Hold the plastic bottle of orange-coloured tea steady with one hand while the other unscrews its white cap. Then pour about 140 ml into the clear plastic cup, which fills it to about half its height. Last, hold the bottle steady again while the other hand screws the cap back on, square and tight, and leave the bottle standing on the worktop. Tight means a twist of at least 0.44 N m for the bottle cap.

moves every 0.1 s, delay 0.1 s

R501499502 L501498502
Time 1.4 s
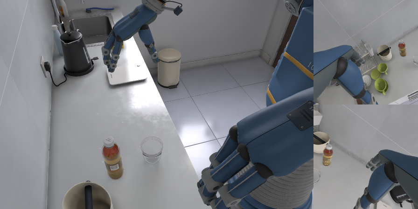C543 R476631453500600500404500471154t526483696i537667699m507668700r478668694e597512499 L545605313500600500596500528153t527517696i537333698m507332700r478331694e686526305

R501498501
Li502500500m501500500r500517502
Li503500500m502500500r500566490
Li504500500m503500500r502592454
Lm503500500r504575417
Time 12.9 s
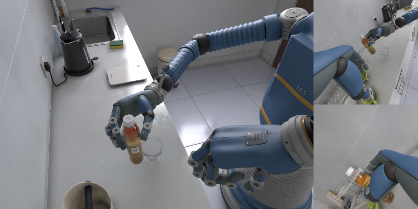C543 R482649373512503401401501488045t527540697i536612699m507611699r479609692e559662539 L543633329500600499592499460076t527477698i541376700m511374700r482436606e678571297

R566506486496500501500t503539487i501476493r500497500 L498496520501522500500t500494500i500502500m500503500
R566510486496501501500 L498496520501522500500t500501500i500497500m500499500r500500501
R564514485497501500500 L498496521500522500500m500499500
R563519486497501500500r500495499e536554479 L498496521500522500500t500502500i500498500
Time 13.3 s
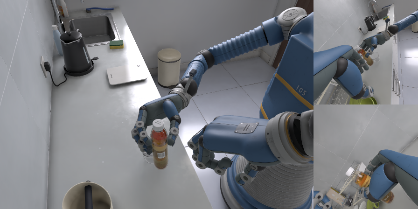C543 R504651369508502400400500492045t526540697i537611699m508611699r479610693e569684536 L542632335500600500577500436068t527472698i541378699m511378699r482435606e670575297

R560523487498501500500e539551479 L498496521500522500500
R558528487498500500500 L498496520500522499500
R551526489498500500500 L498497520500523499500
R544523490498500500500 L497496520500523499500
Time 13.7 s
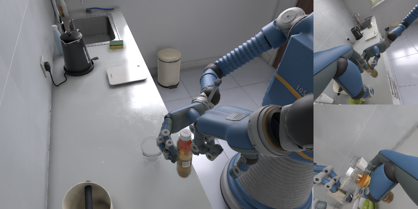C543 R524659366504501400400500496045t526540697i537611699m508611699r478609693e583702530 L541631342499600500556500417072t527474698i542376699m511376699r482435606e660577300

R534518492 L497497521500523500500e458511521
R525512494499499500500 L497496520499522500500e459510523
R515506496 L498497520499522499500
R508502498 L498497520499522499500
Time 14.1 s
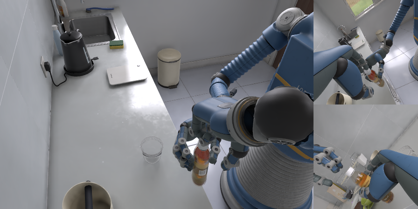C543 R536666363502500400400500498045t526540697i537611699m508611699r478609693e593712527 L540631348499600500530501405072t527474698i542376699m511376699r482435606e649580306

L498496521499522499500
L499497520499522499500
L499496520499522499500
L499497519499521499500
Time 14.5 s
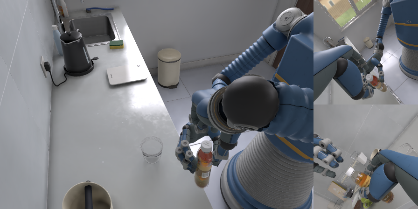C543 R538667362503500400400500497045t526540697i537611699m508611699r478609693e594713526 L539630355499600501503501400072t527474698i542376699m511376699r482435606e637581314

L499497516499517500500
L500498512498512499500
L501498507498506499500
hold
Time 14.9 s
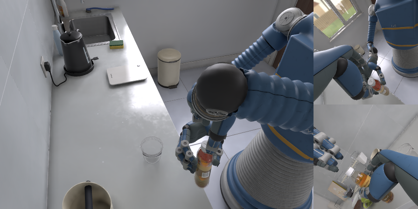C543 R538667362503500400400500497045t526540697i537611699m508611699r478609693e594713526 L538629360499600501480501402072t527474698i542376699m511376699r482435606e629582323

hold
L502498502500500500500
hold
Rt505539488m500488496
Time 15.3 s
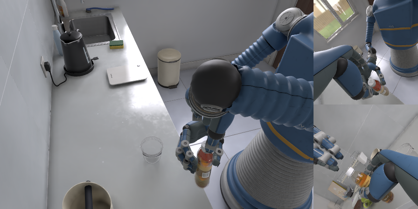C543 R538667362503500400400500497045t526540697i537611699m508611699r478609693e594713526 L538629361500600500478500402072t527474698i542376699m511376699r482435606e627581325

hold
L502498502
R500497501500501500500 L502497503
hold
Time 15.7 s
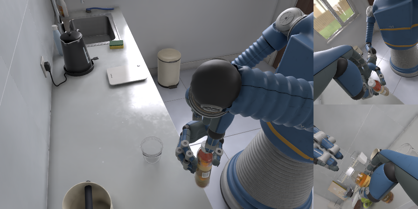C543 R538667362503500400400500497045t527540697i537611699m507610699r478609693e594713527 L538629361500600500478500402072t527474698i542376699m511376699r482435606e627581325

hold
L502498502
hold
hold
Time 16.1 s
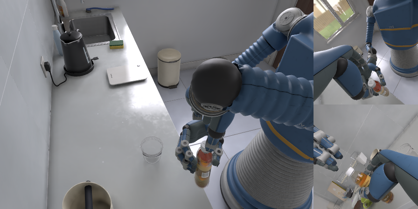C543 R538667362502500400400500498045t527540697i537611699m507610699r478609693e594713526 L538629361500600500478500402072t527474698i542376699m511376699r482435606e627581325

R500498501499500502500 L500505501t500494500i500505500m500505500
R500498501499500503500 L498513502t500488500i500511500m500512500
R499498501500500503500 L497522501t500499500i500501500m500501500
R499498501500500502500 L497526502t500489498i500504499m500504499r500500498
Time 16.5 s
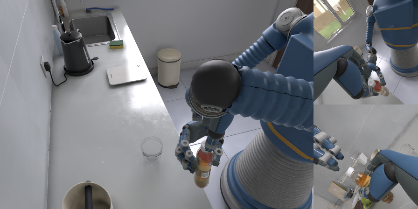C543 R538667362503500400400498497045t527540697i537611699m507610699r478609693e595713526 L538630361500600500478500402060t527468698i542382699m511382699r482435606e627582325

R499497501500500502500 L498526501t500498500i500503500m500504500r500500501
L499525502t500497500i500503500m500504500r500500501e492518499
L500521501t500500501i500503501m500503501e493517499
L501517502t501492499i500503500m500504499r500500499e494514500
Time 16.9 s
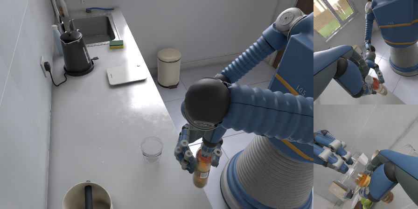C543 R537667362503500400400496497045t527540697i537611699m507610699r478609693e595713526 L536640361501600500478500402051t527463698i542386699m511387699r482435607e626586323

L502513501t502476495i499511498m500511497r500500495e494512501
L502509502t500497500i500502500m500502500r500500499e494510502
L501504502t499509502i500498501m500496502r500500502e493510504
Lt499515503i501495501m500494502e493507505
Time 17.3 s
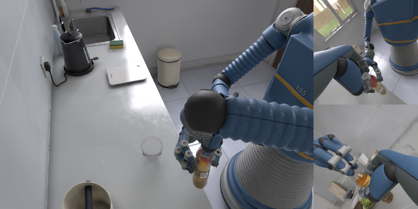C543 R537667362503500400400496497045t527540697i537611699m507610699r478609693e595713526 L536646361500600500478500402030t528449696i541393699m511394698r482435604e627589321

L501499501t499508501
Lt500502500
hold
Lt500493500i500504500m500505500
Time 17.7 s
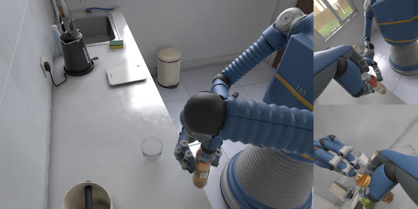C543 R537667362503500400400496497045t527540697i537611699m507610699r478609693e595713526 L536647361500600500478500402049t526463698i542388700m511389700r482435607e627589320

Lt500494500
Lt500494500i500504500m500505500
Lt500495500i500504500m500505500
Lt500496500i500504500m500505500
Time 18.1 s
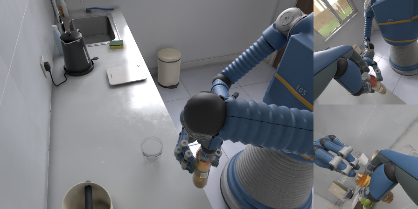C543 R537667362503500400400496497045t527540697i537611699m507610699r478609693e595713526 L536647361500600500478500402038t527457698i542392700m511394700r482435607e627589320

Lt500496500i500505500m500505500
Lt500495500i500505500m500505500
Lt500495500i500505500m500505500
Lt499500500i500501500m500505500
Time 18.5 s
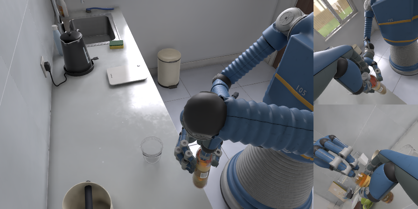C543 R537667362503500400400496497045t527540697i537611699m507610699r478609693e595713526 L536647361500600500478500402027t527452698i542398700m511400700r482435607e627589320

Lt501484495i499507498m500508496r500500498
Lt503467488i498515495m499515492r500500495
Lt504463486i497517494m499517491
L502499501499499500500t503469489i497515495m499515493r500500495
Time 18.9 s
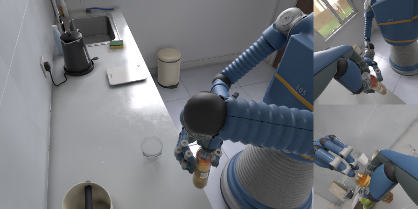C543 R537667362503500400400496497045t527540697i537611699m507610699r478609693e595713526 L536647361500600500478500402022t527449698i542400700m511401700r482435604e627589320

L502499502499493500500t503471490r500500495
L502498502499487500500r500499495
R501497502 L502498501499482501500t504468489i498516495m500517493r500499496
L501498501499481501500t506464487i497518494m499519492r500499496
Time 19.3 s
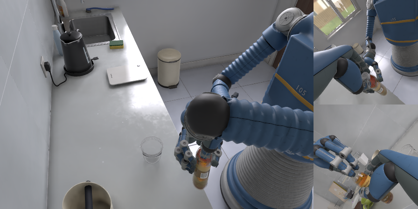C543 R537667362503499400400496497045t527540697i537611699m507610699r478609693e595714526 L536647361501600500485500401022t525448697i542400699m510401699r482435597e629589318

L501498501500480501500t508460484i497520493m499522490r500499496
L501498501500480501500t510458483i497520493m498524489r500499496
L500498500500480501500r500498497
L501498500500480501500t514459484
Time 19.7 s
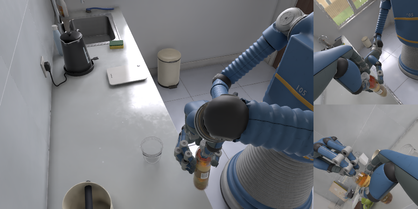C543 R537667362503499400400496497045t528540697i537612699m507611699r478609693e595713526 L536647361500600500507500400020t520447697i542402699m511400700r481433592e637586312

L501498501500480501500
L501497501500479501500
L501498501500479500500t517460484i495519493r500499499
L501498501500479501500e516495491
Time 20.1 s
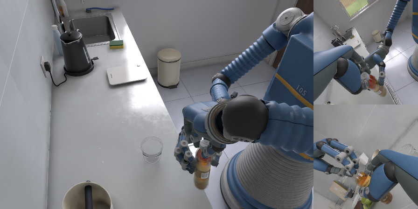C543 R537667362504499400400496496045t528541697i537612699m507611699r478609693e594713527 L536647361500600500530500405017t517446696i543403699m509402699r481432591e644583307

L500498501500479501500t521459484
Rt501537488i500474492 L500498500500478501500t524459484
L500498500500478501500
L501497501500478501500
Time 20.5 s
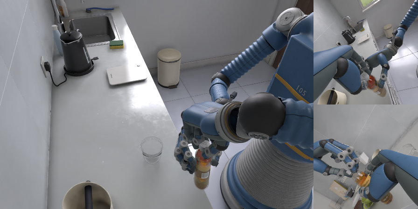C543 R537667362505499400400496495045t528541697i537613699m507611699r478609693e593712527 L536647361500600500551500414016t514445695i543403699m509404699r481431590e652580304

L501497502499479501500t526460484i495520492m500519491
L501497502499480501500
L501497501500485500500t528459484i495521492
hold
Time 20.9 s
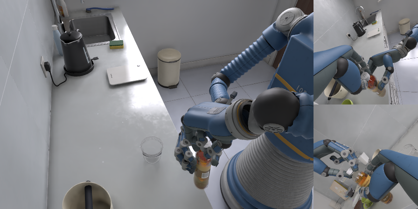C543 R537667362505500400400496495044t528542696i537613699m507611699r478609693e593712528 L536647361500600500570500428015t514445695i543403699m510405698r481431590e658574304

L501498501t529459483
hold
L501498502499498501500i495525490m500515492
Lt512460483i495531488m500503499
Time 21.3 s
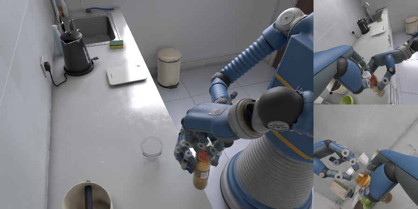C543 R537667362504500400400496496044t527541696i537611699m507610699r478609693e594713527 L536647361500600501574500433014t531445697i542396700m510415694r481431590e660573304

Lt509461483i495534487m501494504
Lt506471489i496527492m500495503
L501498502500499500500t502490497i499509498m500500499
L501498501500498500500t500501500i500499500m500502498
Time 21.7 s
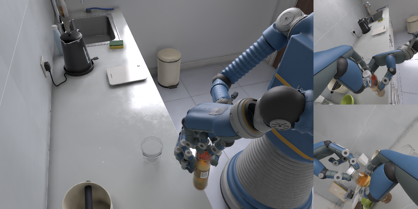C543 R537667362503499400400496497044t527541696i537611699m507610699r478609693e595714527 L536647361499600500575500434012t533444696i542394700m510418693r481431590e660572304

Lt501502500i500498500m500500499
L502498502500497500500t501502500i500497500m500498500e494503501
Lt501503500i500496500m500496500e494503501
L502498503499497500500t498514500i500490499m501477505r500503507
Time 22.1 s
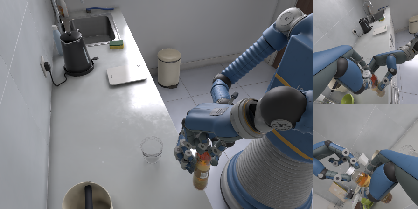C543 R537667362503499400400496498044t527541696i537611699m507610699r478609693e595714526 L536647360499600500577501436016t532448697i542391701m510419691r481431590e661572304

Lt495517501i500494499m501471507r500505510
Lt495511501i500500499m501467508r500504511
L501497502500501500500t497503501i500504500m501487504r500501509
L501495502500502500500t498499500m500499501
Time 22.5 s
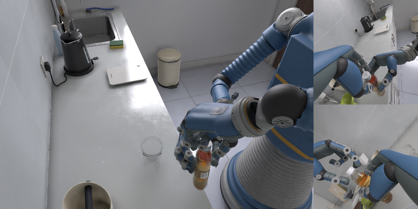C543 R537667362503500400400496498044t527541697i537611699m507610699r478609693e595713526 L536647361500600500578500438051t528463698i542384700m511389698r482436600e661571304

L502494503500504500500m500505500r500499504
L502493504500505500500i500501500r500500502
L502494504500505500500
L502495504500505500500
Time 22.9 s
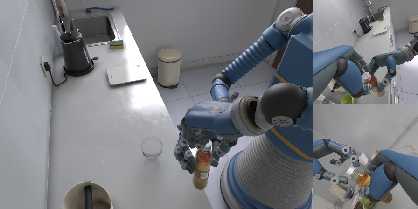C543 R537667362503500400400496497044t527541697i537611699m507610699r478609693e595713526 L536645361500600500576500435049t527462698i542388700m511388700r482435606e661571304

L502497503
L502498502500502500500
hold
hold
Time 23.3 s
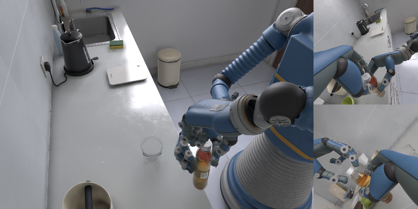C543 R537667362503500400400496497044t527541697i537611699m507610699r478609693e595713526 L537645362500600500573500431048t527462698i542388700m511388700r482435607e660572304

hold
R501497503502500500500 L501497503500498500500t500497500i500505500m500504500
R501496504504500499500 L501497503500497500500t500489500i500512500m500512500
R502496505505500499500e487488504 L501497504500496500500t500489500i500513500m500512500
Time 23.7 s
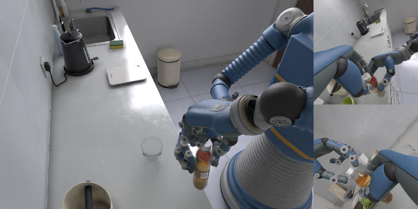C543 R537667362503500400400496497044t527541697i537611699m507610699r478609693e594713526 L537645362500600500573500432046t527462698i542389700m511389700r482435607e660572304

R502496505505500499500e488489504 L502497504500496500500t500490500i500506500m500506500
L502498503500496500500t500497500i500505500m500505500
R501497503502499500500 L502498503500496500500t500495498i499505498m500504498r500500499
L501498502499496500500t503478493i498513496m499511495r500499496
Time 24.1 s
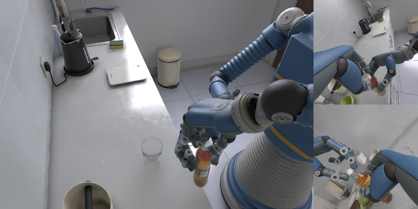C543 R537667363502506400400497498044t527541697i537611699m507610699r478609693e591710528 L537644362500600500576500435025t526452698i542400700m511400700r482435607e661570304

L501498502499494500500t505463486i497519493m499517492r500500495
R501498501 L501497502500483500500t505461485i497520493m499517492r500500495e504485508
L501497502500472500500t505460485i496521492m499518492r500500495
L501497502500464500500t505462486i496521493r500499495
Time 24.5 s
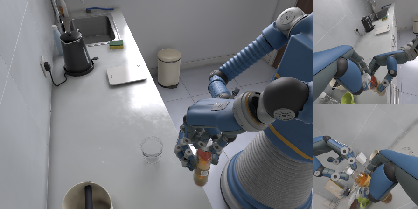C543 R537667363503507400400498497044t527541697i537611699m507610699r478609693e590709529 L537645362500600500582500442020t526449697i543403699m511403698r482435601e663567305

L502497503499462501500t506464487i496520493m499517493r500499496
L501497503498462501500t506466488i496519494m500515494r500499496e504439560
L501497502498461501500t505469490i496517495m500513495r500499496
R501497501 L501497502498461500500t505471490i497516494m500512495r500499496
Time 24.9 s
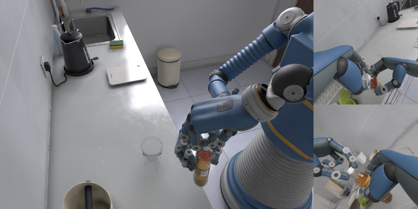C543 R537667364503506400400498497044t527541697i537611699m507610699r478609693e590709529 L537645363500600501599500483020t525449697i542403699m510404698r482434595e668548319

L501497501498461500500t505473492i497515495m499511496r500499497
L501497501498460500500t504476493i498513495m500510496r500498497e481463590
L501497501498457500500t504477493i498513496e475477581
L501498501498455499500t504477493i498512496m500509497
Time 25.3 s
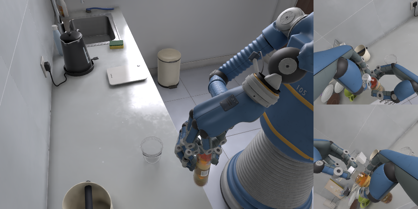C543 R538667364503506400400498496044t527541697i537611699m507610699r478609693e590709529 L537644363500600502595500530021t526450697i542403700m511404699r481432591e667530348

R501498500 L500498501498451499500e463497580
L500498502498446499500
L500498503498441499500t504477493e447519577
L500498503498438498500
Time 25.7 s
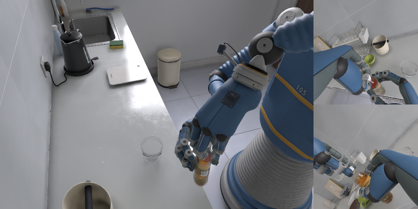C543 R538667363503507400400498497044t527541697i537611699m507610699r478609693e589709529 L537644362499600502562499578021t526450697i542403700m511404699r481431590e659526375

L500499503498436498500e432542552
L501499503499436498500
L501499503499436498500
L501499502500437499500e429566505
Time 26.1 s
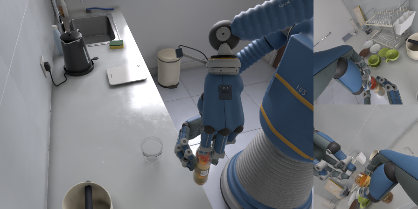C543 R537667364503507400400498497044t527541697i537611699m507610699r478609693e589709528 L537644362499600500489499599021t526450697i542403700m511404699r481431590e640536395

L501499502500440499500
L501500501501447499500
L502500501501458499500
L503499501501475499500
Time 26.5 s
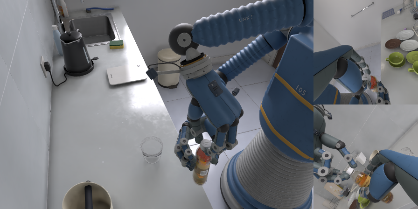C543 R537667364503507400400498497044t527541697i537611699m507610699r478609693e589709529 L536644363499600499425500566021t526450697i542403700m511404699r481431590e619556396

L503499501
R502497501
hold
hold
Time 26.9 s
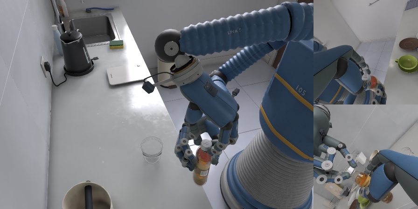C543 R537667364503507400400497497044t527541697i537611699m507610699r478609693e590709529 L537644363501600499412501547021t526450697i542403700m511404699r481431590e614563393

L501499500501500501500
hold
R501497499
hold
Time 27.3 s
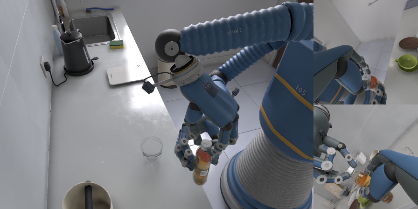C543 R537667364503507400400497497044t527541697i537611699m507610699r478609693e590709529 L537644363501600499412501548021t526450697i542403700m511404699r481431590e614563393

hold
hold
L502498501500499501500t503485496i498508497m500505498
L502498501500498501500t501496499i500502499m500501499
